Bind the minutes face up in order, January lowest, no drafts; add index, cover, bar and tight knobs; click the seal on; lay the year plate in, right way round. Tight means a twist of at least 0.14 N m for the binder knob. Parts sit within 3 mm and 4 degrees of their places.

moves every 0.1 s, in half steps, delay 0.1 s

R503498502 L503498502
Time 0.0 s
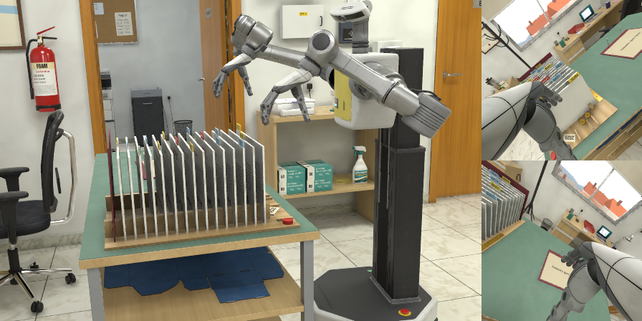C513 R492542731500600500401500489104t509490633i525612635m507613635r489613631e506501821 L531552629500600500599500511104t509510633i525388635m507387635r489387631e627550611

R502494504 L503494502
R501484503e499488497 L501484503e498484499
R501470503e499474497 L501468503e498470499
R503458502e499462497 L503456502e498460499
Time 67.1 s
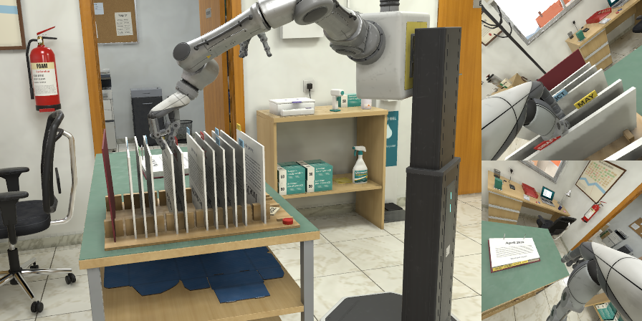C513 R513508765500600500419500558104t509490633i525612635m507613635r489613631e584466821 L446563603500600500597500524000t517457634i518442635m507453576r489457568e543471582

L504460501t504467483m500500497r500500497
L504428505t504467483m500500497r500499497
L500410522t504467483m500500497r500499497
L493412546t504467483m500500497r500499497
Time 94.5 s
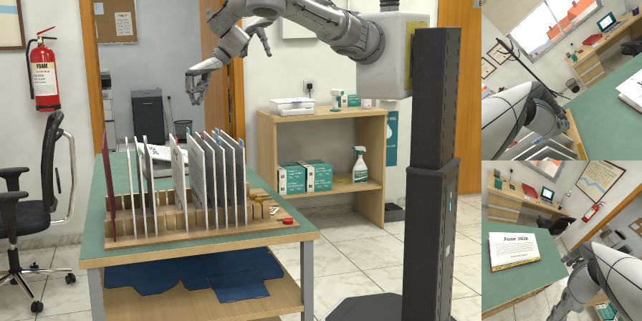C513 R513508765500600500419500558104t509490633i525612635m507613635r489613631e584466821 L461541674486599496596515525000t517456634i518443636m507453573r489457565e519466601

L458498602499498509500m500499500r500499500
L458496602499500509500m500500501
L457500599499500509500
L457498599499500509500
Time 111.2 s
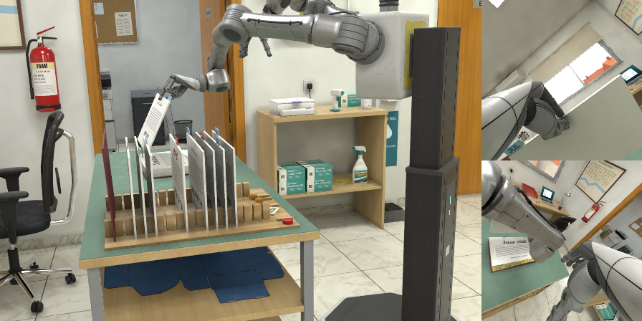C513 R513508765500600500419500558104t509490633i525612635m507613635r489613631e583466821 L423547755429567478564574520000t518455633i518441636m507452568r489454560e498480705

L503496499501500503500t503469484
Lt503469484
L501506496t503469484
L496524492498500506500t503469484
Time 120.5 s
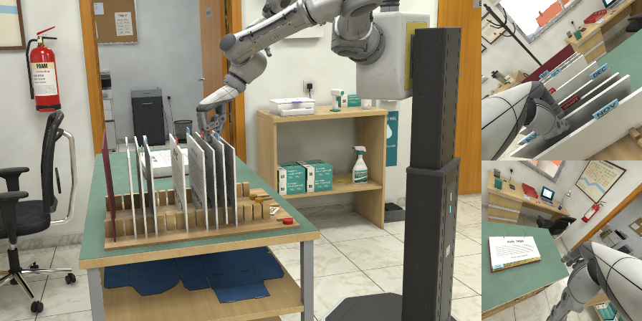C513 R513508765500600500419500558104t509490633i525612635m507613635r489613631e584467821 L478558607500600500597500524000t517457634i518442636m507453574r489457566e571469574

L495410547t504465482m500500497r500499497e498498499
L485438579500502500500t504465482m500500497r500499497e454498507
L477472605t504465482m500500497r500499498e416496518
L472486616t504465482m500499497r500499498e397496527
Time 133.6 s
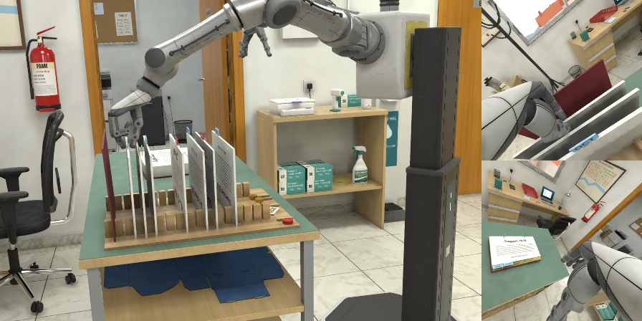C513 R513508765500600500419500558104t509490633i525612635m507613635r489613631e584466821 L421561596501600500597500524000t517461634i517437635m507453580r489456571e524472594

L506504502t501495500i500504500
hold
Lt501495500i501504500
Lt501494498i501506498
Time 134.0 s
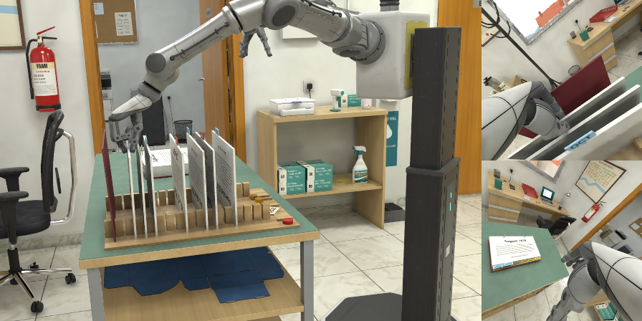C513 R513508765500600500419500558104t509490633i525612635m507613635r489613631e584466821 L422563596500600500597500524000t517458635i517439636m507453580r489456571e524472594

Lt502481492i504519492m500500497r500500497
Lt504469484i506531483
Lt504466482i506533481m500500496r500500497
Lt504467483i504534481m500500497r500500497
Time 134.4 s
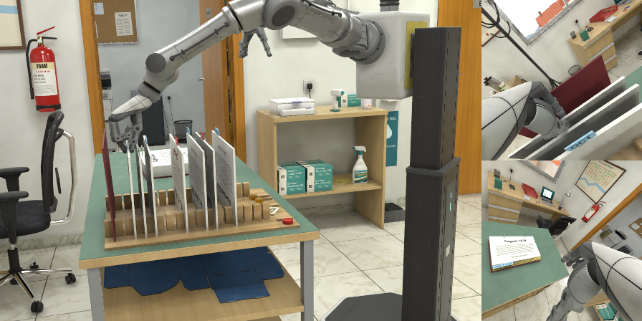C513 R513508765500600500419500558104t509490633i525612635m507613635r489613631e584466821 L421563596500600500597500524000t518456634i519441635m507453577r489456569e524472595

Lt504467483i506533481m500500497r500500497
L504488501t504467482m500500497r500500497
L504460501t504466482m500500497r500500497
L504428505t504467482m500500497r500499497
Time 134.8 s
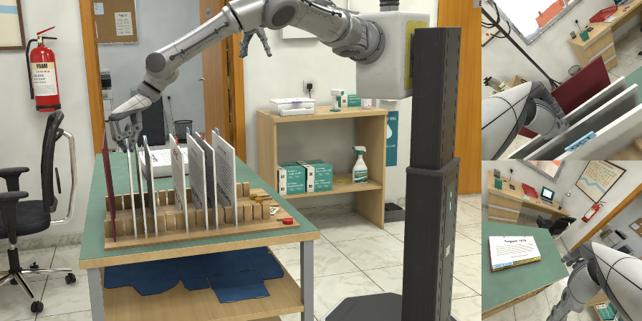C513 R513508765500600500419500558104t509490633i525612635m507613635r489613631e584466821 L421562596500600500597500524000t518456634i518441635m507453574r489456565e524472594

L500408524t504467482m500500497r500499497
L494408552t504467482m500500497
L486436585t504467483m500500497r500499498
L476468610t504467483m500499498
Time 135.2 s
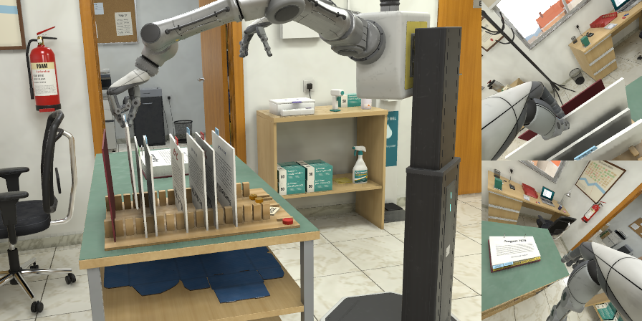C513 R513508765500600500419500558104t509490633i525612635m507613635r489613631e584466822 L420544603499600500597501524000t518456634i518441635m507453570r489455562e527469592

L474486620t504467483m500499498r499499499
L474488620t504467483r499499499
L478486618t504467483
L481484617t504467483
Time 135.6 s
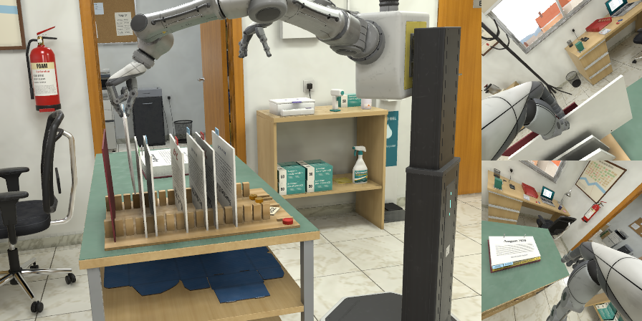C513 R513508765500600500419500558104t509490633i525612635m507613635r489613631e584466821 L413542628500600500597500524000t518456634i518442635m507451568r489454560e519468601

L479484616t504467483
L478484618t504467483e446496579
L478486618t504467483e450496584
L480486619501502503500t504467483e450498587
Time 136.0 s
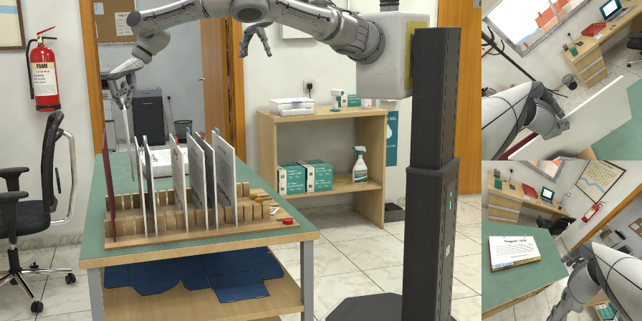C513 R513508765500600500419500558104t509490633i525612635m507613635r489613631e584466821 L408540653500600500597500524000t518456634i518442635m507451568r488454560e508467614

L490488619499500509500t504467483
L504490619495500514500t504467483
L518494619493498522500t504467483
L531496618494498527500t504467483
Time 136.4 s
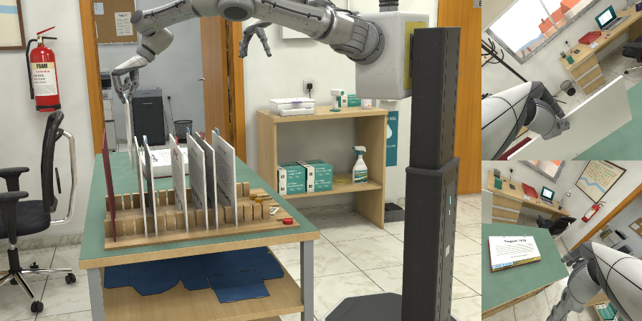C513 R513508765500600500419500558104t509490633i525612635m507613635r489613631e584466821 L405538679493600498597507524000t518456634i518442635m507451568r488454560e500465630

L536498618493498532500t505467483
L538500618491498530500t505467483
L538502618491498530500t505467483
L537502620490498532500t505467483e484502620
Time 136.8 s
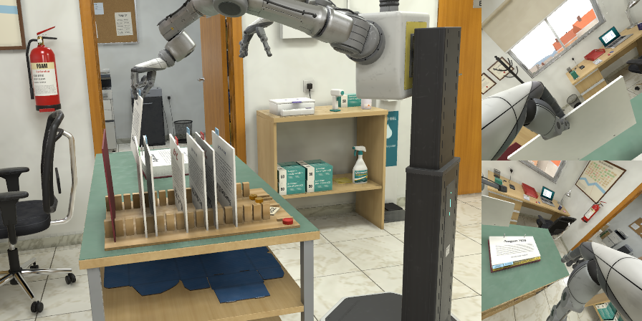C513 R513508765500600500419500558104t509490633i525612635m507613635r489613631e584466821 L411539704472596492592529524000t518456634i518441635m507451568r488454560e497462646

L536502618490498532500t505467483e489508630
L537500617491498530500t505467483
L538502615491496530500t505467483
L536502611491496530500t505467483
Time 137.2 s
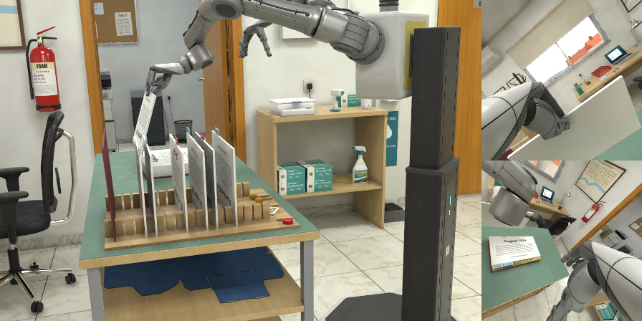C513 R513508765500600500419500558104t509490633i525612635m507613635r489613631e584466821 L417539730451586486583551523000t518456634i518441635m507451568r488454560e494462671

L532502599491498528500t504467483
L528504587493498524500t504468484
L524510567494498523500t504468484
L520516550495500518500t504468484
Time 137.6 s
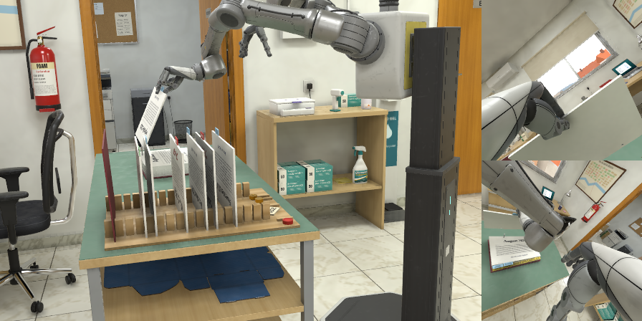C513 R513508765500600500419500558104t509490633i525612635m507613635r489613631e583466821 L422540750436574481571567522000t518456634i518441635m507451568r488454560e497469695

L513520528495500514500t504468484
L508520510497500512500t504468484
L504516501t504468484
L504510498t504468484
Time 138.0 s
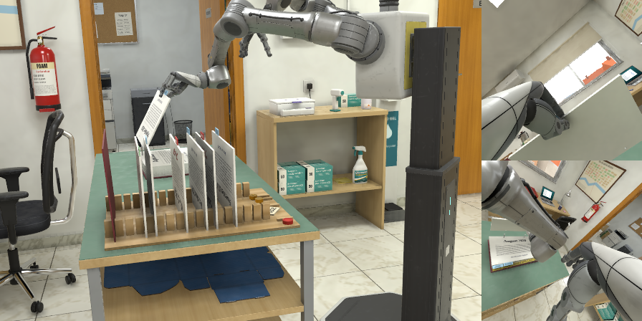C513 R513508765500600500419500558104t509490633i525612635m507613635r489613631e583466821 L424545756429567478564574519000t518455633i518441635m507451568r488454560e500476706

L504504498t504468484
L503502499t504468484
Lt504468484
Lt504468484
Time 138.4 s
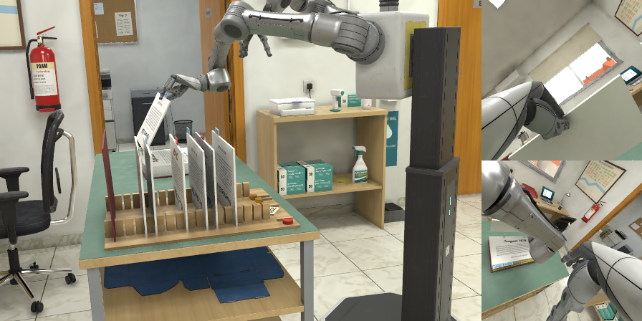C513 R513508765500600500419500558104t509490633i525612635m507613635r489613631e583466821 L423547756429567478564574519000t518455633i518441635m507451568r488454560e500478707

Lt504468484i507534480
Lt504468484
Lt504468484
Lt504468484
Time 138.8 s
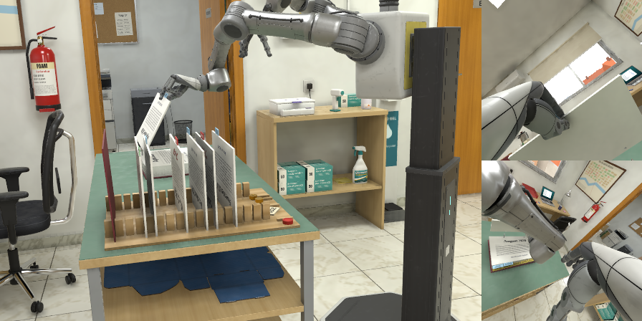C513 R513508765500600500419500558104t509490633i525612635m507613635r489613631e583466821 L423547756429567478564574519000t518455633i518441635m507451568r488454560e500478707

Lt504468484
Lt504468484
L504496498t504468484
L503496495t504468484
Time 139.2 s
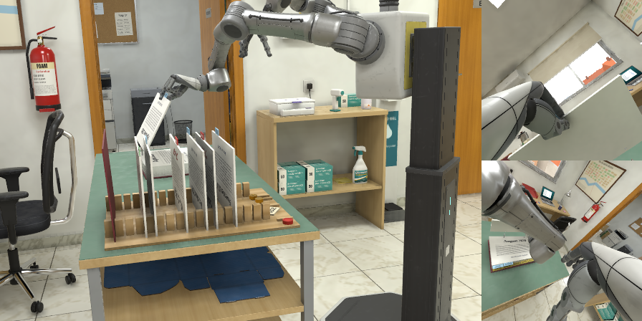C513 R513508765500600500419500558104t509490633i525612635m507613635r489613631e583466821 L423547756429567478564574519000t518455633i518441635m507451568r488454560e500478707

Lt504468484
Lt504468484
Lt504468484
Lt504468484
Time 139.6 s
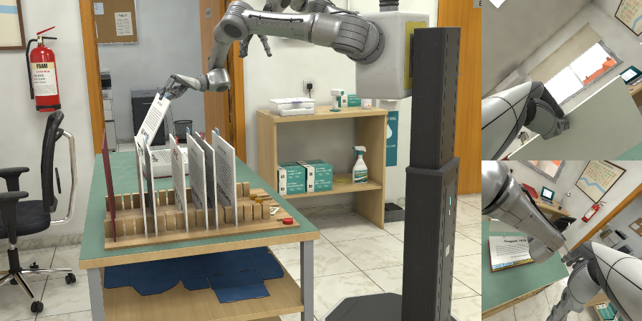C513 R513508765500600500419500558104t509490633i525612635m507613635r489613631e583466821 L423547755429567478564574519000t518455633i518441635m507451568r488454560e500478706

L504508498499500504500t504468484
L502528494497500508500t504469484
L512542496496500509500t504469484
L533542505498500511500t504469484
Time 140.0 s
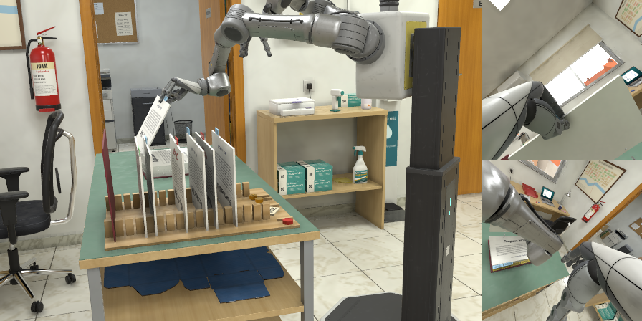C513 R513508765500600500419500558104t509490633i525612635m507613635r489613631e583466821 L423551754427565478562576519000t518455633i518441635m507451568r488454560e500480707

L549538514497500512500t504469484
L558540518497500512500t504469484
L559542516495500514500t504469484
L555544515495500514500t504469484i507534480e532550553
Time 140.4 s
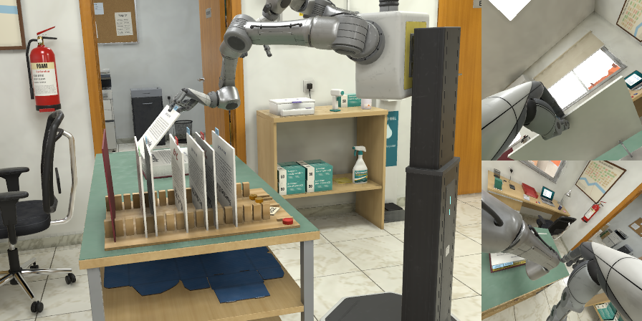C513 R513508765500600500419500558104t509490633i525612635m507613635r489613631e583466821 L433561757422558477556581517000t518456633i518441635m507451568r488454560e502488714

L549544517495500514500t504468484e538556555
L546548517495498514500t504468484e538568547
L540554515495498514500t504468484
L535558512495500514500t504467483
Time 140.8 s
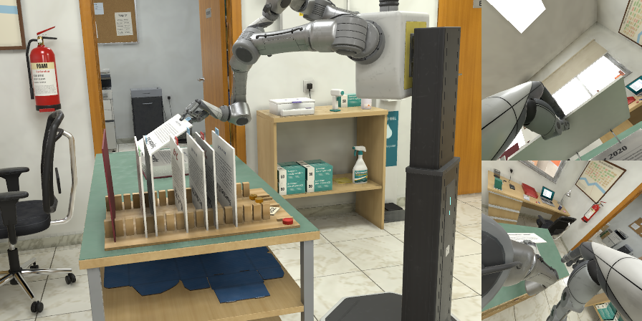C513 R513508765500600500419500558104t509490633i525612635m507613635r489613631e583466821 L442571761417549474547587514000t517456634i518442635m507451568r488454560e509499724

L528558509497500512500t504467483i507533481
L520558506498500511500t505467483
L513544502t505466483
L507520500499502502500t505466483
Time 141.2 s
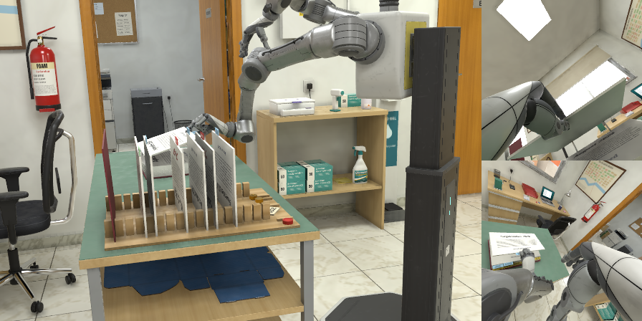C513 R513508765500600500419500558104t509490633i525612635m507613635r489613631e583466821 L446584762413541473539591512000t517457634i518442635m507452568r488454560e517517729

L504502498t505466482
Lt505465482
Lt505465482i507531482
L503500499t502481493i503517493
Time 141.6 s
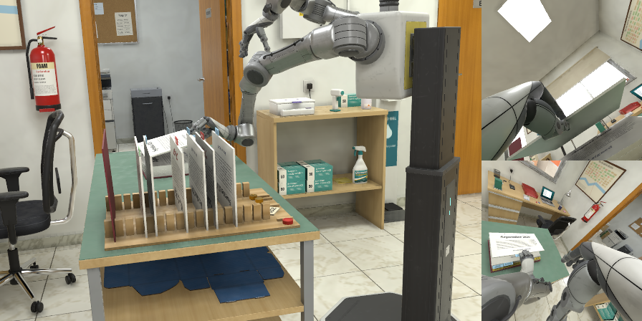C513 R513508765500600500419500558104t509490633i525612635m507613635r489613631e583466821 L446586762412540473538592511000t517458634i518443635m507452568r488454560e518520729

L506506499t500501500i500501500
L503516499501500496500i500499500
L497530498502500489500
L498532496505500486500t500499499i500499499
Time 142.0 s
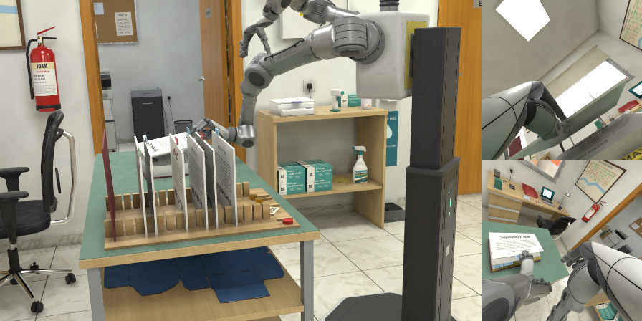C513 R513508765500600500419500558104t509490633i525612635m507613635r489613631e583466821 L446589763413542474540591512000t517461635i518442635m507452568r488454560e519522729

L507520497506500485500i500498500
L506508499506500485500t500502499i499494500m500500501r500500501
L498506496506500485500t500503499i499494501m500500502r500502505
L495508497504500483500m500501508r501503507
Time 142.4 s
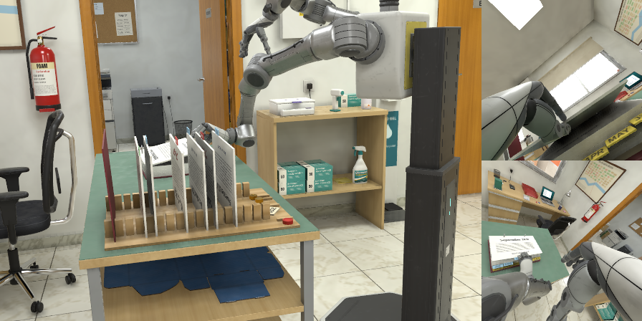C513 R513508765500600500419500558104t509490633i525612635m507613635r489613631e583466821 L447594763419552475550585515002t516463634i517438634m507451568r488454561e518522728

L497514498504500483500t500501500m500501505r501503507
L513516502506500485500m500501508r501501506
L538510509505500486500t500499500m500500506r500500504
L555494508505500486500t500499500i500502500m500500506
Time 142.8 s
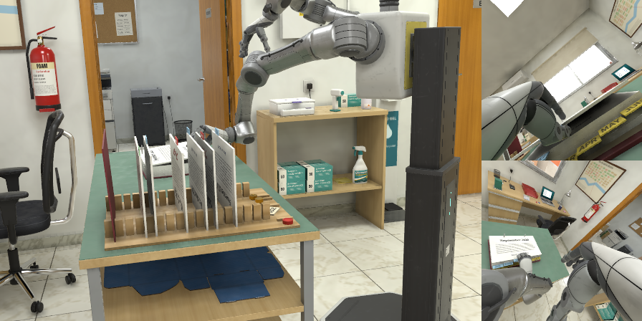C513 R513508765500600500419500558104t509490633i525612635m507613635r489613631e583466821 L448598763425562477560578518006t516467634i517435635m507453576r490457569e515520726

L562476498506498485500t501492498i501506498m500500502
L544460472507494483500t501483495i502514495m500500497r500499498
L509450436508488481500t503475491i504521491r500500497
L484446409512486479500t499505502i499494503m499500501r500500501
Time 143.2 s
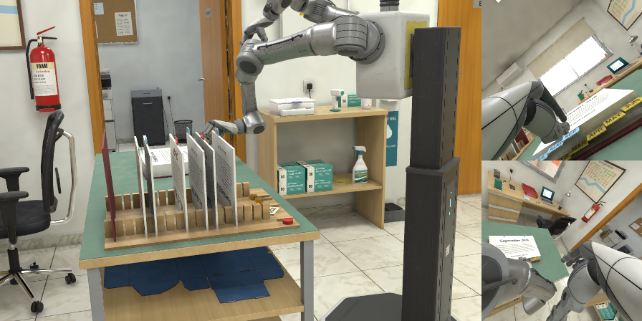C513 R514508765500600500419500558104t509490633i525612635m507613635r489613631e583466821 L458593760433572479568570523000t518457632i518444632m507453578r489456570e511509724

L474446400512486479500t498507502i498492503e434424405
L474446400510486478500t499503501i498497501m500500501r500500501
L475444401510484478500t499502501i499498501m500500501r500500501
L477442402512484479500
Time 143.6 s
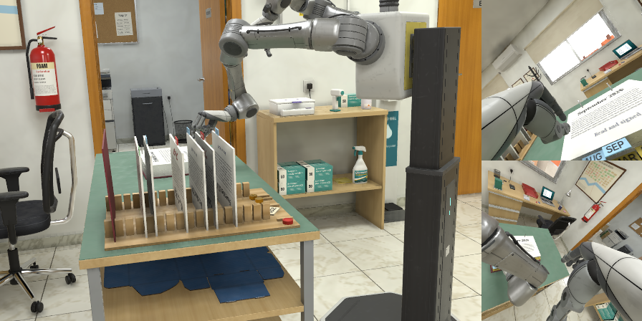C513 R513508765500600500419500558104t509490633i525612635m507613635r489613631e584466821 L454582739448583480575556535000t517461633i517439635m507453579r489456571e498492705

L478444401511486481500
L475446401511486481500
L475446401509486480500
L477446402510486478500
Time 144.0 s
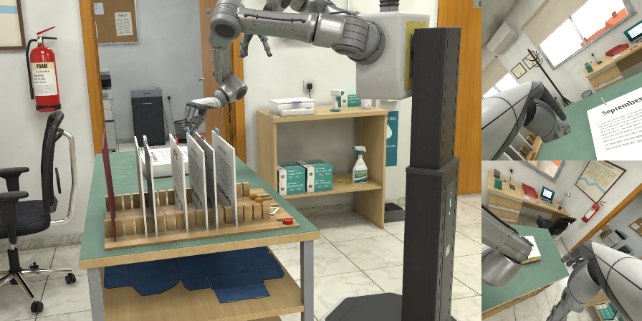C513 R513508765500600500419500558104t509490633i525612635m507613635r489613631e584466821 L449571719462591483578541547001t516462634i517437636m507453580r489457571e492477681

L478446405512486479500
L479446403511486481500
L479448403511488481500
L479452403511490481500
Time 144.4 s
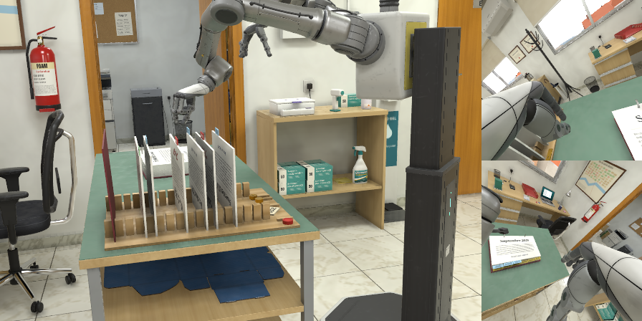C513 R513508765500600500419500558104t509490633i525612635m507613635r489613631e584466821 L444560697478597488578525558001t516462634i517437636m507453580r489457571e494467654

L480454402510492482500
L482458398507496483500
L483464397507500486500
L484470395506502487500
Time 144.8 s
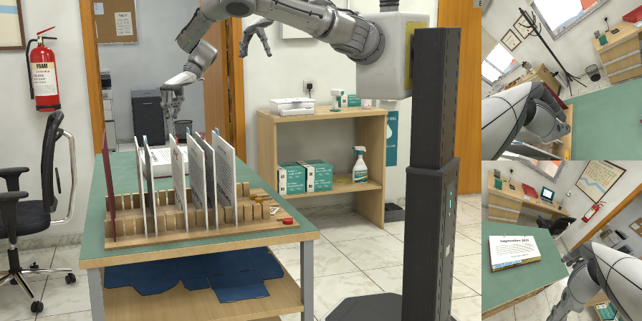C513 R513508765500600500419500558104t509490633i525612635m507613635r489613631e584466821 L440551676492599494578510562001t516462634i517437636m507453580r489457571e501463630

L487474394505506489500
L488478393506508492500
L489482391503512495500
L491486392503514495500
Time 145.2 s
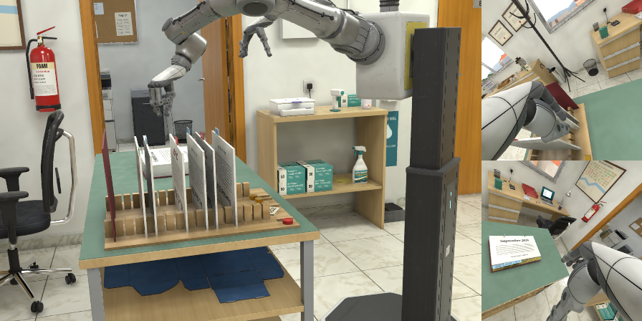C513 R513508765500600500419500558104t509490633i525612635m507613635r489613631e584466821 L437547653499600499581501559001t516462634i517437636m507453580r489457571e512464610

L491488392503516495500
L491490392503516495500
L491490392502516497500
L492492391502518497500
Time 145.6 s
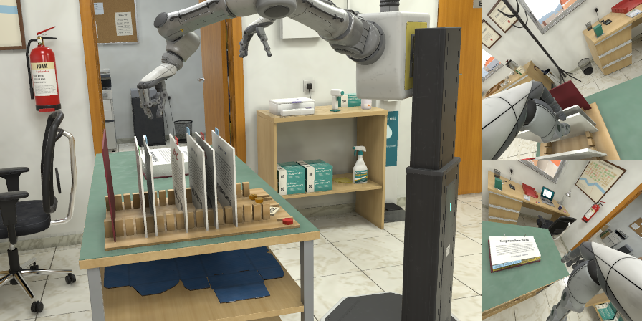C513 R513508765500600500419500558104t509490633i525612635m507613635r489613631e584466821 L434545629504600501587496548001t516462634i517437636m507453580r489457571e524467596

L495496393504520498500
L500506401502522501500
L505522411498524506500
L509528434498522511500
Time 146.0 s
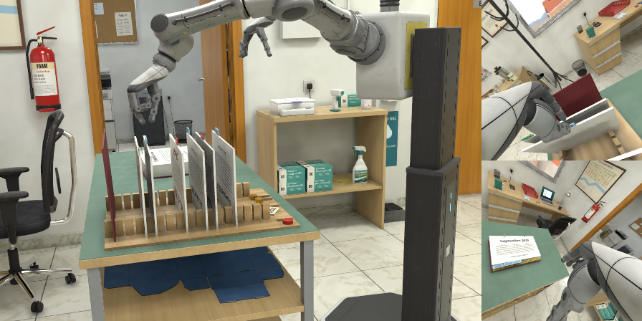C513 R513508765500600500419500558104t509490633i525612635m507613635r489613631e584466821 L433546607505600501594495534001t516462634i517437636m507453580r489457571e533469588

L511524459499516509500
L509516480498510506500e507508493
L506508495
hold
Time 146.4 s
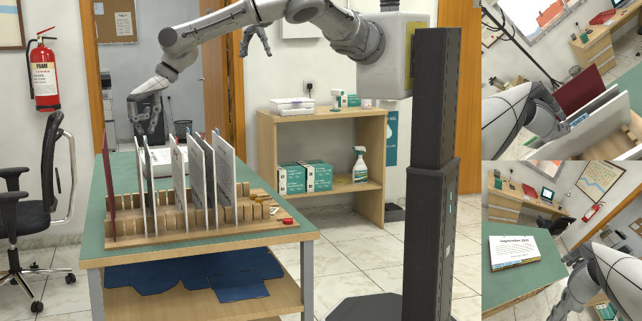C513 R513508765500600500419500558104t509490633i525612635m507613635r489613631e584466821 L434551598500600500597500524001t516462634i517437636m507453580r489457571e538470585

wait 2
L504496501
hold
L505496503
L505496503500502500500
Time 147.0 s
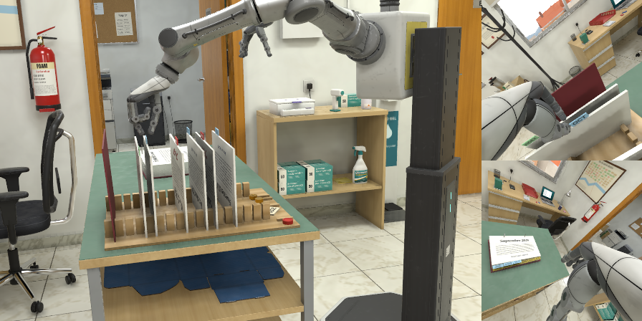C513 R513508765500600500419500558104t509490633i525612635m507613635r489613631e584466821 L434551598500600500597500524001t516462634i517437636m507453580r489457571e539470585

hold
hold
hold
L504520501
L504542501
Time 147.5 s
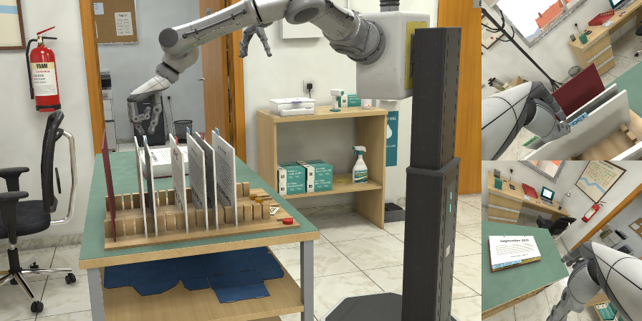C513 R513508765500600500419500558104t509490633i525612635m507613635r489613631e584466821 L434551598500600500597500523001t516462634i517437636m507453580r489457571e539470585

L502546501
L502536501
L504524501
L506512502t500498500i500504500
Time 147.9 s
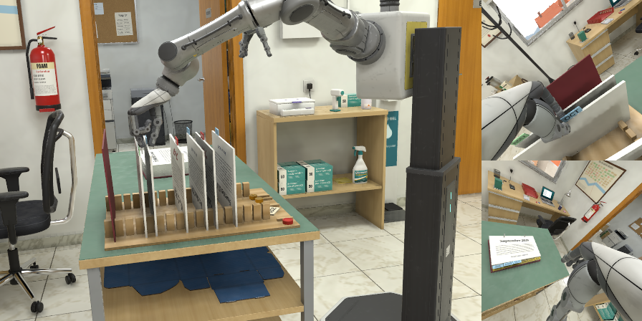C513 R513508765500600500419500558104t509490633i525612635m507613635r489613631e584466821 L434561598500600500597500523001t516462634i517437636m507453580r489457571e534470587

Lt501495500i501507500
L504498501t501495500i501507499
L504498501t501495500
Lt501487495i502515494m500500499r500500499
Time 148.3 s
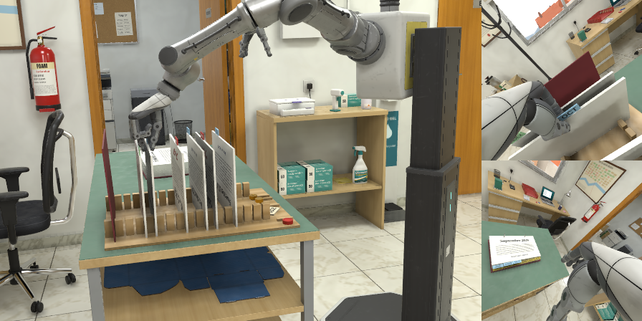C513 R513508765500600500419500558104t509490633i525612635m507613635r489613631e584466821 L434562599500600500597500523000t517460635i517441636m506453580r489457571e534470588

Lt503474488i505527487m500500496r500500497
Lt505464481i508536479
Lt504465481i507535480m500500497r500500497
L504490501t504465482m500500497r500500497
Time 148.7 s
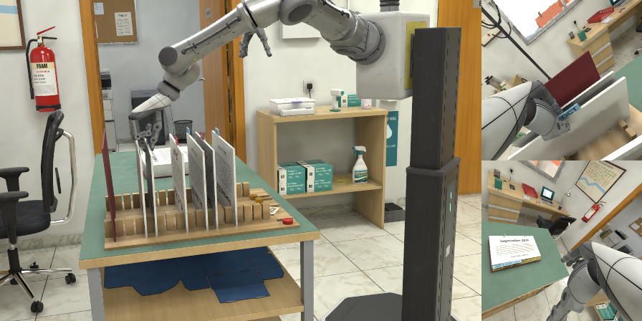C513 R513508765500600500419500558104t509490633i525612635m507613635r489613631e584466821 L434563598500600500597500523000t517458634i518443636m506453577r489456569e534470588

L504462501t504465482m500500497r500500497
L504430505t504466482i507535480m500500497r500500497
L500408524t504465482m500500497r500499497
L493408549t504465482m500500497r500499497
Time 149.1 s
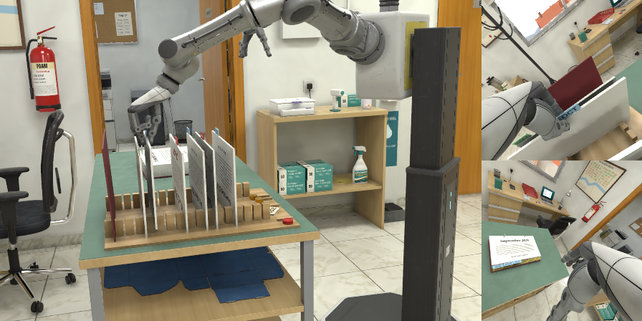C513 R513508765500600500419500558104t509490633i525612635m507613635r489613631e584466821 L434556598500600500597500523000t517458634i518443636m507453573r489456565e537470586

L487436580t504466482m500500497r500499497
L479468606t504466482m500500497
L473486617t504466482m500499498r500499498
L476488617t504466483m500499498
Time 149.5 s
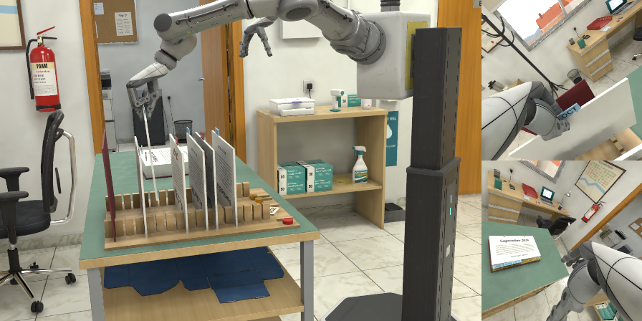C513 R513508765500600500419500558104t509490633i525612635m507613635r489613631e584466821 L431543614500600500597500523000t517457634i518443636m507453570r489455562e534468588

L480488615t504466483r500498499
L481484613t504466483
L480484615t504466483
L477486615t504466483
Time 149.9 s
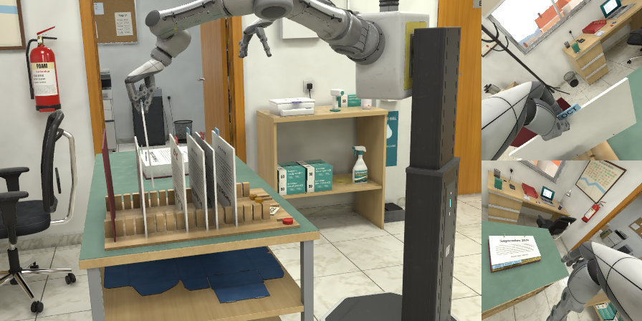C513 R513508765500600500419500558104t509490633i525612635m507613635r489613631e584466821 L424541639500600500597500523000t517457634i518443636m507452568r489453560e521466599

L477488615t504466483
L479486616t504466483
L485488615498500506500t504466482
L493488616498500513500t504466482
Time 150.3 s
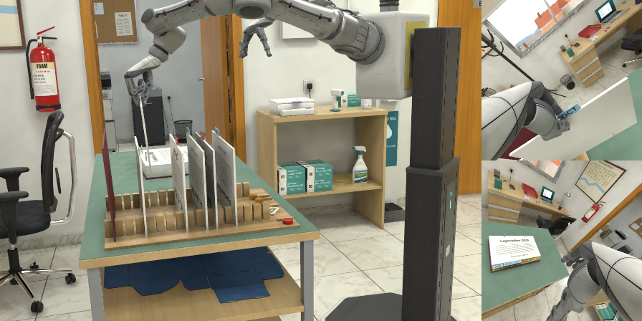C513 R513508765500600500419500558104t509490633i525612635m507613635r489613631e584466821 L419539664500600500597500523000t517457634i518443636m507452568r489453560e509465614

L505492617497500519500t504466482
L515496617493498524500t504466483
L518498619491498530500t504466483e465490597
L520500620492498533500t504466483e469492607
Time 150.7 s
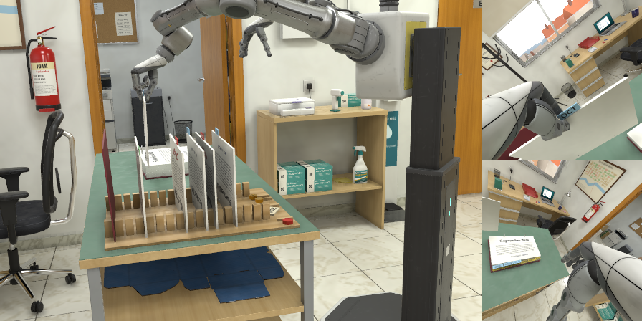C513 R513508765500600500419500558104t509490633i525612635m507613635r489613631e584466821 L418539689488599496596513524000t517457634i518443636m507452568r489453560e501464630

L522500621492498533500t504466483
L521502618490498532500t504466483
L521502618490498532500t504466483
L521502616492498533500t504466483
